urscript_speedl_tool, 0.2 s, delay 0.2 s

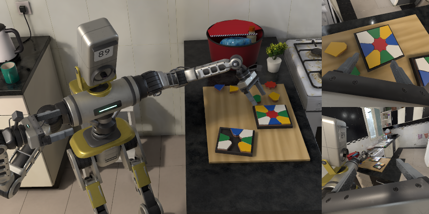R -366 817 1014, 86 9 51, 51 -3 -86, 110. L 389 1216 1618, 51 79 -35, -57 0 -82, 86. Base. Camera 2131, -4 61 79, 100 7 0

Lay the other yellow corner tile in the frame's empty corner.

speedl(in_tool([0.000, 0.000, 0.000, 0.00, 0.00, 0.00]), a=5) # right
rq_move(0) # right
speedl(in_tool([0.028, -0.155, 0.048, 0.41, -0.09, -0.58]), a=5) # left
rq_move(54) # left
set_base([0.000, 0.000, 0.00])
